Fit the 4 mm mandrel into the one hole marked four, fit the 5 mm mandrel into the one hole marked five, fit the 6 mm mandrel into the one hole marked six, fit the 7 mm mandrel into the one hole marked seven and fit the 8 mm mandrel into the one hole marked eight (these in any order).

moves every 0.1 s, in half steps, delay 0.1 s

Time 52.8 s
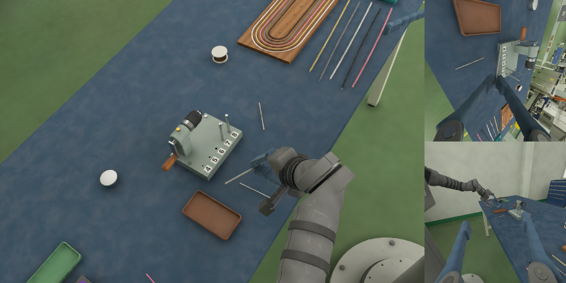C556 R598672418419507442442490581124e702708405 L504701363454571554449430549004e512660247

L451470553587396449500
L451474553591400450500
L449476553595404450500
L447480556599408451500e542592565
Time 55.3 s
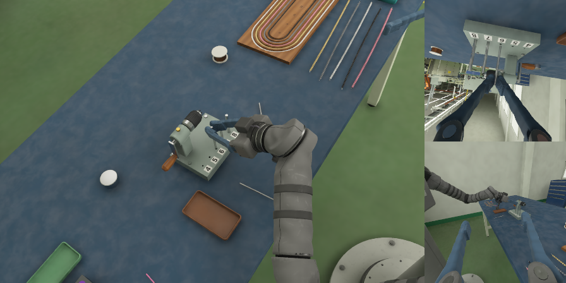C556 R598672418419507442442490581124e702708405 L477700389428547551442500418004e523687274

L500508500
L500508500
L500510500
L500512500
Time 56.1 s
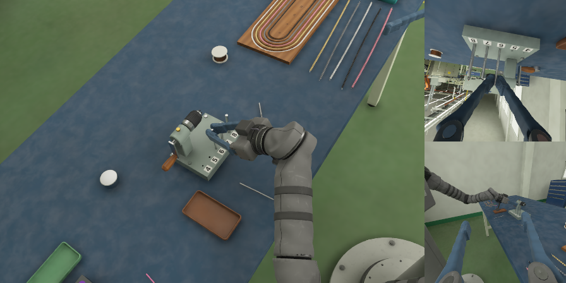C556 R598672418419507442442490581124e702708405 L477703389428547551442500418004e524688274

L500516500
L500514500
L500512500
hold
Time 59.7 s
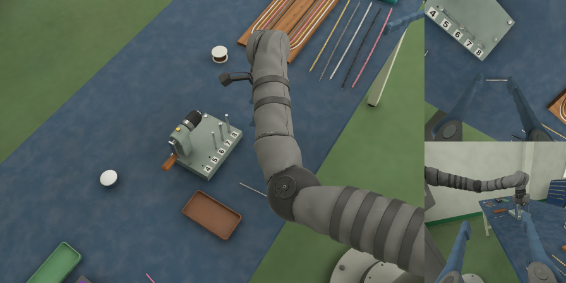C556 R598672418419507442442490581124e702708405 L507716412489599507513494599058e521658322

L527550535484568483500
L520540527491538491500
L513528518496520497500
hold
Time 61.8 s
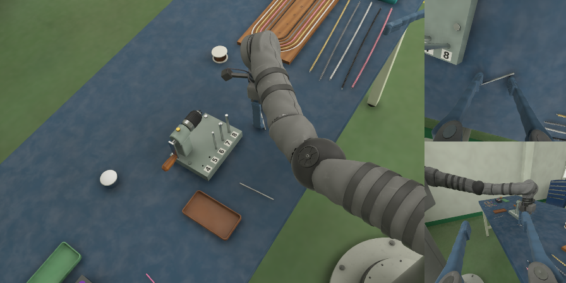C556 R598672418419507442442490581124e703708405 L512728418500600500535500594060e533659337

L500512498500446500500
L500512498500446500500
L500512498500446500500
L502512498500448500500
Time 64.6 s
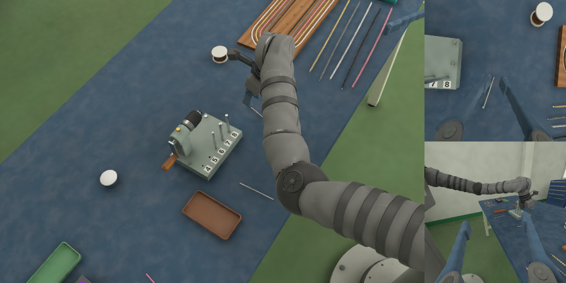C556 R598672418419507442442490581124e702708405 L504719427476593527567496574017e525662326

L494518509502522512500
hold
hold
hold
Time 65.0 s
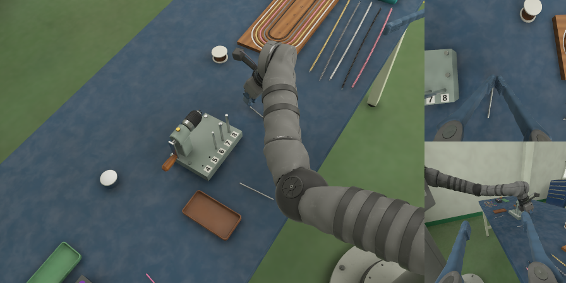C556 R598672418419507442442490581124e702708405 L503722428473591532576500565000e525665324

hold
L500510500
L498518500
L498526500
L498528500
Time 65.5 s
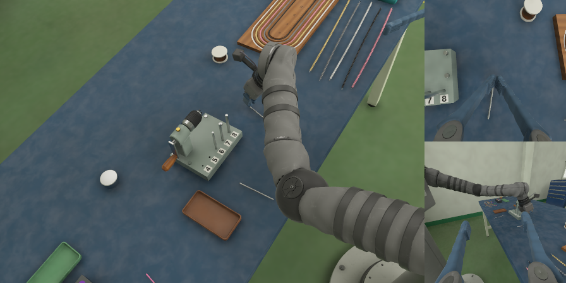C556 R598672418419507442442490581124e702708405 L503724428473591532576500565000e525666324

L500526500
L502524498
L512516486
L523510471
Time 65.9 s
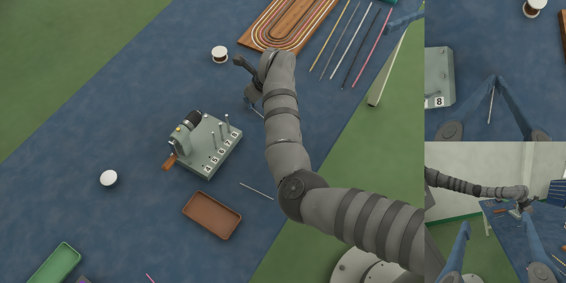C556 R598672418419507442442490581124e702708405 L502728428472591532576500565000e526667324

L540508454
L550508439
L560508428
L565508423
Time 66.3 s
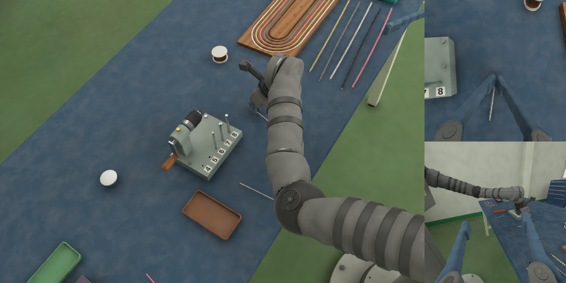C556 R598672418419507442442490581124e703708405 L507728423472590532576500565000e524669319

L567508419
L568508418
L568508416
L570508416
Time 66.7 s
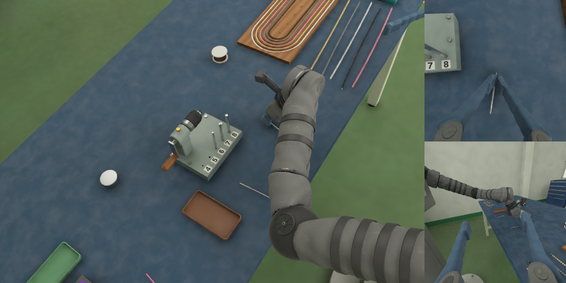C556 R598672418419507442442490581124e703708405 L517728412472590533576500565000e520673309

L567508419
L565508423
L555508434
L545508444
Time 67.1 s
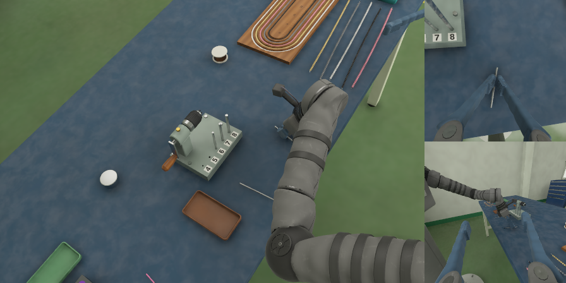C556 R598672418419507442442490581124e703708405 L527728400472590533576500565000e518675300

L532508463
hold
L510508489
hold
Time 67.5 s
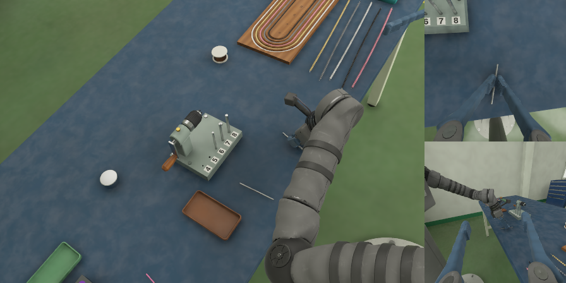C556 R598672418419507442442490581124e702708405 L532728394472590532576500565000e518676296

hold
hold
L503498496
L502490498
L493490507
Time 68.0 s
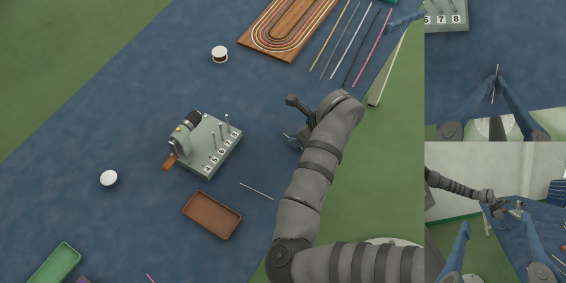C556 R598672418419507442442490581124e702708405 L532728393472591532576500565000e518676296

L483492520
L473496532
L470498538
L470500538
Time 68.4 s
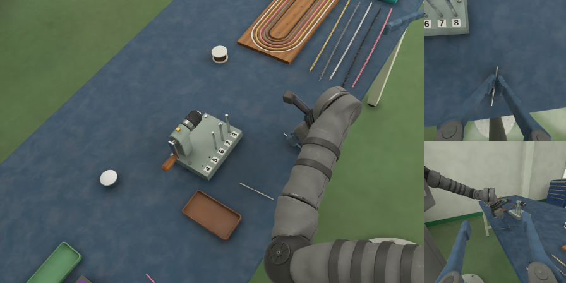C556 R598672418419507442442490581124e702708405 L531727395473591532576500565000e517675297

L473502532
L480508523
L492512511
L507512491
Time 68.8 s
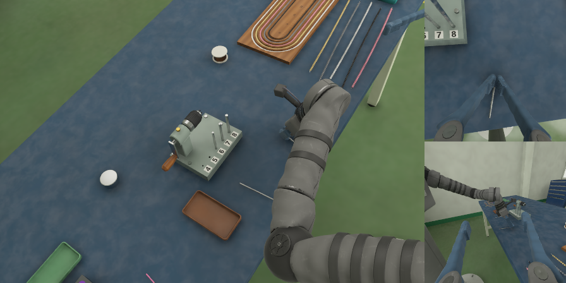C556 R598672418419507442442490581124e702708405 L526727400473591531576500565000e518674301

L523508471
L540508450
L555508436
L562508425e499520453
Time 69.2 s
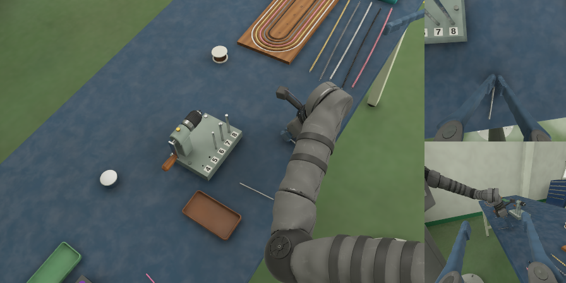C556 R598672418419507442442490581124e702708405 L528728398472591532576500565000e518675299

L565508423
L560508428
L550508441
L533508459
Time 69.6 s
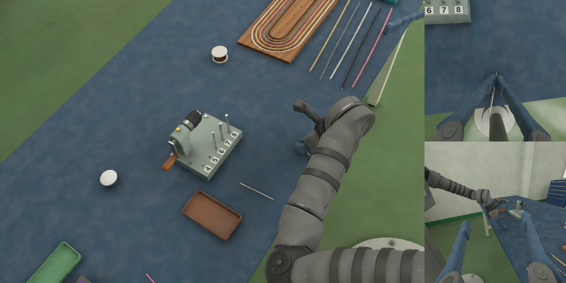C556 R598672418419507442442490581124e702708405 L537728387472590533576500565000e517677292

hold
L510508487
hold
hold
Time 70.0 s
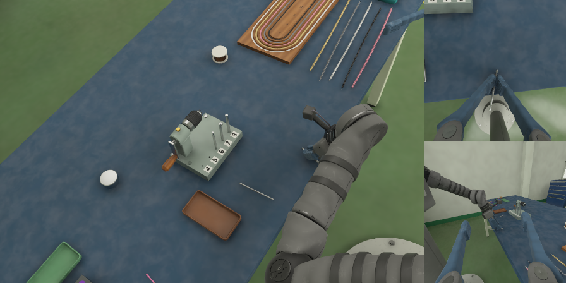C556 R598672418419507442442490581124e702708405 L541728383472590532576500565000e517678290

hold
L505498497500502500510
L505492495500502500508
L512492486
L518492476502500500500
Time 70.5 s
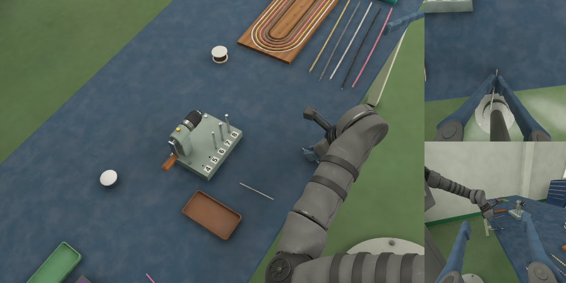C556 R598672418419507442442490581124e702708405 L542728382472591532576500564000e517678290

L530496464504500503500
L535498455505500505500
L538504453505502505500
L535508457505502505500
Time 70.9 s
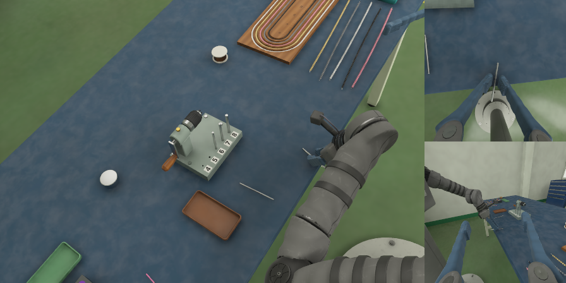C556 R598672418419507442442490581124e702708405 L545727378472590534577500564014e517678287

L525518470
L515522482
L507520491
hold
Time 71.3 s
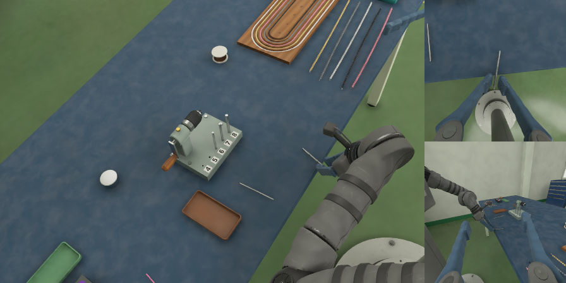C556 R598672418419507442442490581124e702708405 L550729372470588536577500564014e518681284

hold
L500502500
hold
L500500500500500500486
hold
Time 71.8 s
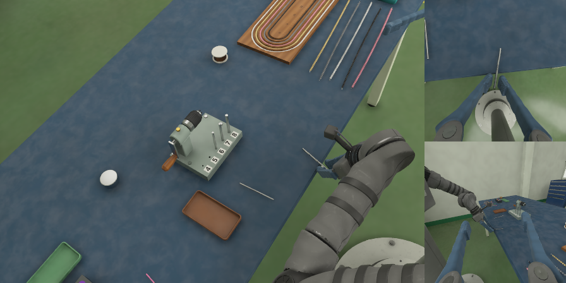C556 R598672418419507442442490581124e703708405 L550730372470588536577500564014e519681283

hold
hold
hold
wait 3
L486476502500498500500
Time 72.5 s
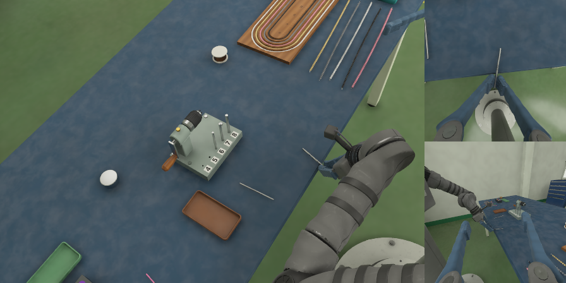C556 R598672418419507442442490581124e702708405 L550730372470588536577500564003e519681283

L469452503502492498500
L446430508513468492500e482472487
L428424507529440484500
L420430508542412476500
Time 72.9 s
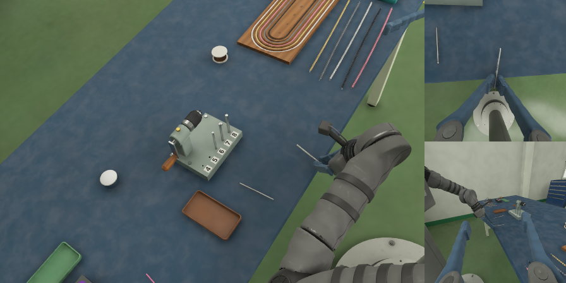C556 R598672418419507442442490581124e702708405 L545723373469588537572496570003e517678283

L418436507553394472500
L420442508562386469500
L420446508568382466500
L420448508572384465500
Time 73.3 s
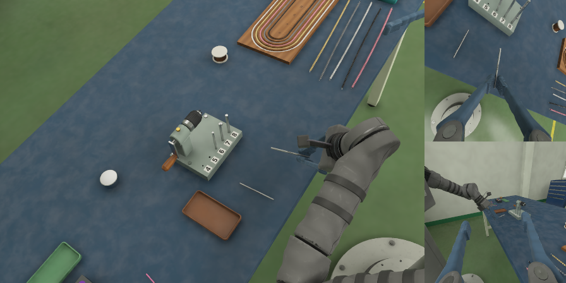C556 R598672418419507442442490581124e703708405 L533713374461582541524466591003e516678278

L418450509575386463500
L416452507579390462500e532546477
L416456507581392460500
L414458507585396459500
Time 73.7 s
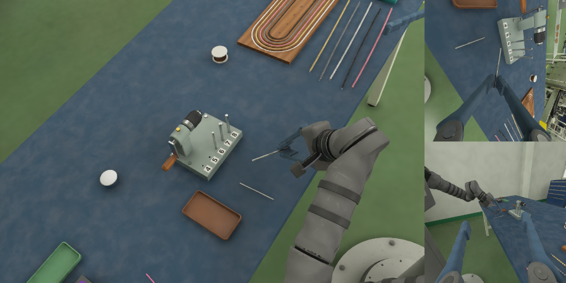C556 R598672418419507442442490581124e703708405 L520706375450574545463435567003e520683274

L414462507590398457500
L412466508594402456500
L412468508596406454500
L410472508598410455500
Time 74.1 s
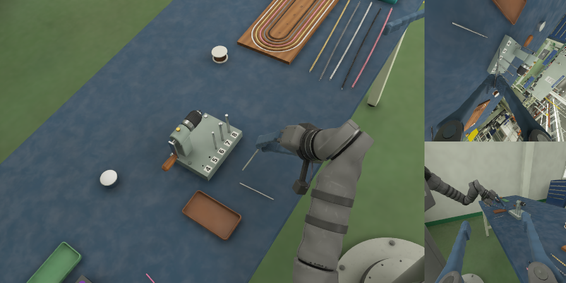C556 R598672418419507442442490581124e703708405 L507700376441565548427432503003e526691272

L408476508600412455500
L404478507602416453500e557552501
L397482508600424455500e552544506
L388496515583440464500e531526509
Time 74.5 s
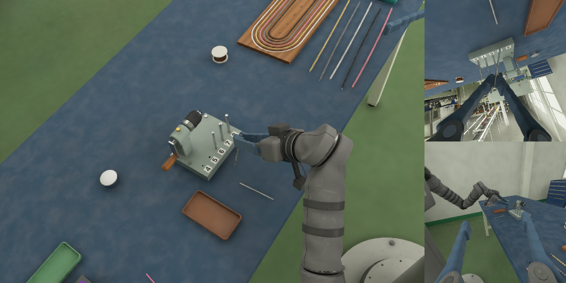C556 R598672418419507442442490581124e703708405 L491696378432553550430473434003e536701272

L387514525559460475500e510508512
L402528529534478487500e496496512
L429534527e491492509
L458526522
